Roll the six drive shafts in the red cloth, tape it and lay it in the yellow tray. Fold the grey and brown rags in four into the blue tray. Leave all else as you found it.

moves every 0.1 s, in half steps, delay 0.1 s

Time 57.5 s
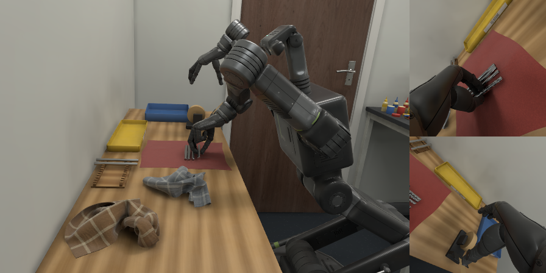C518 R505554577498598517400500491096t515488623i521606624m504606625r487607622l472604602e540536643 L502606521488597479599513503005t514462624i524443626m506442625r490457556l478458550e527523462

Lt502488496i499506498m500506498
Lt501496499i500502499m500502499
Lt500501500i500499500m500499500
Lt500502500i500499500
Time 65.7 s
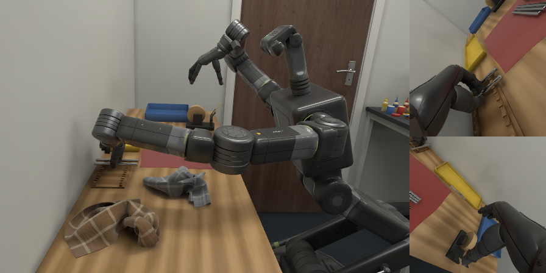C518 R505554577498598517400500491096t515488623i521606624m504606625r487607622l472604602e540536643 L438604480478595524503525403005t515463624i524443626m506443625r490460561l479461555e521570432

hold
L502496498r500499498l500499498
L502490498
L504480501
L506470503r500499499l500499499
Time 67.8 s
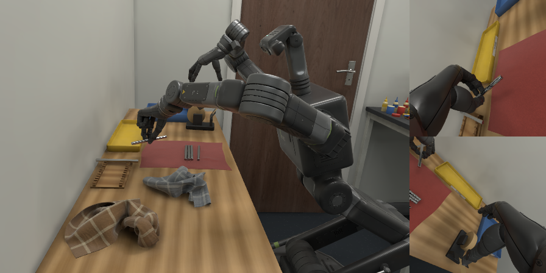C518 R505554577498598517400500491096t515488623i521606624m504606625r487607622l472604602e540536643 L461592505472596501562519424005t515463624i523443626m506444625r490458556l478458551e536537424

L561506521501466496500
L559506521499466496500
L557506521498466498500e498470532
L560506519500466498500e497470538
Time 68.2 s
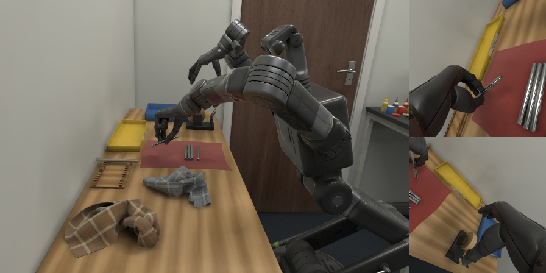C518 R505554577498598517400500491096t515488623i521606624m504606625r487607622l472604602e540536643 L474593509474596494579517441005t515463624i523443626m506444625r490458556l478458551e538529428

L560506519500466498500
L561506521498466498500
L561506521498468498500
L559506521498468498500
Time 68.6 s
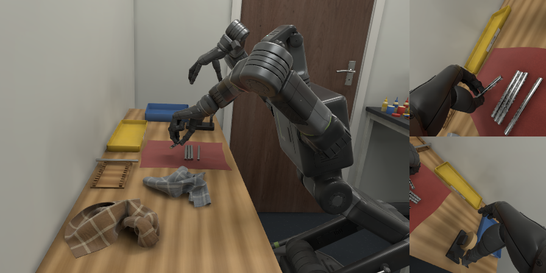C518 R505554577498598517400500491096t515488623i521606624m504606625r487607622l472604602e540536643 L486595513477596487591516461005t515463624i523443626m506444625r490458556l478458551e537523436

L560506519498468498500e494470566
L560506519498468498500e495474570
L560506519500468498500e483496562
L558508519500468498500e468518553
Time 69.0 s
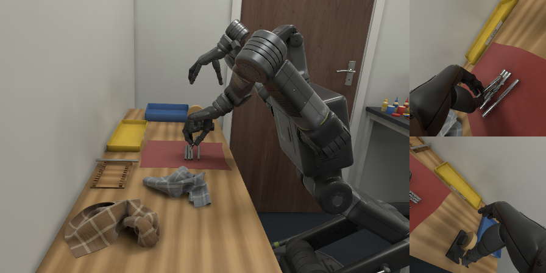C518 R505554577498598517400500491096t515488623i521606624m504606625r487607622l472604602e540536643 L498597517482597482597515483005t515463624i523443626m506444625r490458556l478458551e536517449

L550510515498472498500t501484494i499508497m499507497r500499500e465526548
L541514512498478498500e473520546
L525518507500486498500e484512534
L514522503
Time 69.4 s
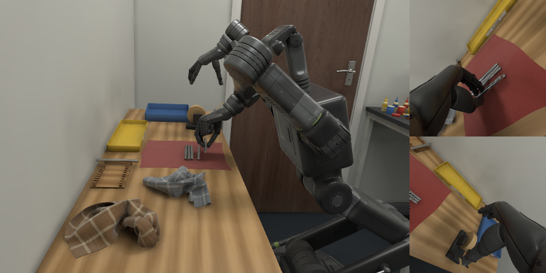C518 R505554577498598517400500491096t515488623i521606624m504606625r487607622l472604602e540536643 L507599521487597479599514501004t514463624i524444626m506444625r490457556l478458551e530521460

L506524499500498498500
L500522498
L496514499
L494508499
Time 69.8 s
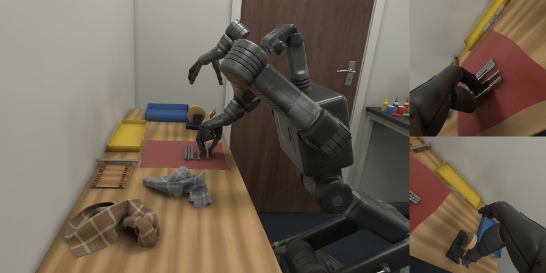C518 R505554577498598517400500491096t515488623i521606624m504606625r487607622l472604602e540536643 L508605521488597479599513503004t514463624i524444626m506443625r490457556l478458551e527523463

L492502499
L491500496
L489498496
L488496498
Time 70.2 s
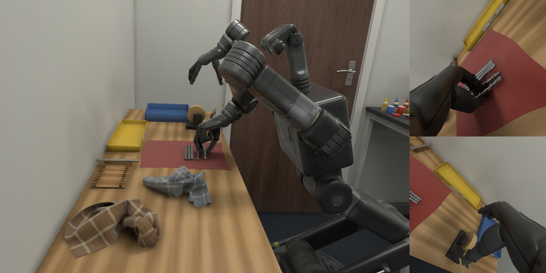C518 R505554577498598517400500491096t515488623i521606624m504606625r487607622l472604602e540536643 L506606521488597479599513503004t514463624i524444626m506443625r490457556l478458551e526524463

L492496499
L496498499500500502500
hold
hold
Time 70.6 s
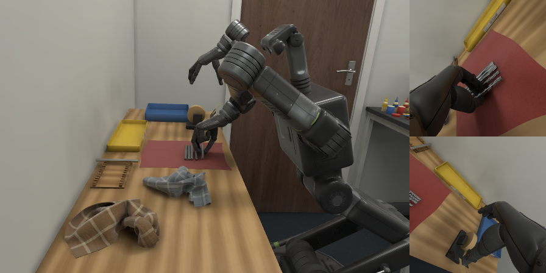C518 R505554577498598517400500491096t515488623i521606624m504606625r487607622l472604602e540536643 L504606521487597478599513503004t514463624i524444625m506443625r490457556l478458551e526525462

hold
hold
hold
Lt501491497i499504498m500504498
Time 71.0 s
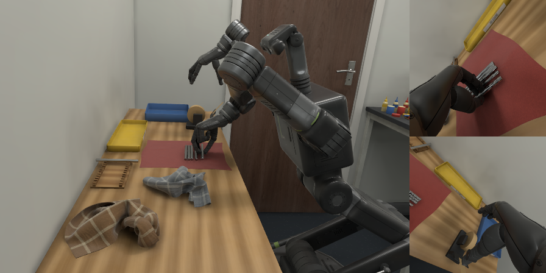C518 R505554577498598517400500491096t515488623i521606624m504606625r487607622l472604602e540536643 L504606521487597478599514503004t514463624i524444626m506443625r490457556l478458551e526525462

Lt500499500i500501500m500501500
Lt500501500i500499500m500499500
Lt500501500i500498500m500498500
Lt500502500i500498500m500498500
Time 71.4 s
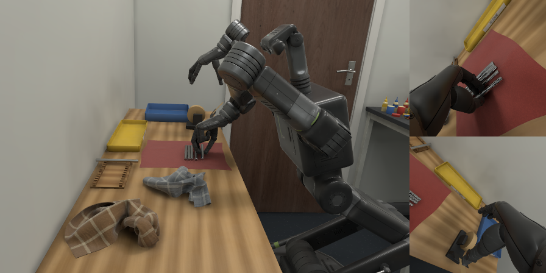C518 R505554577498598517400500491096t515488623i521606624m504606625r487607622l472604602e540536643 L504606521487597478599514503008t514465624i524443626m506442626r490457556l478458551e526525462

Lt500503500i500496500m500496500
Lt500502500i500496500r500501502l500501501
hold
Li500497500
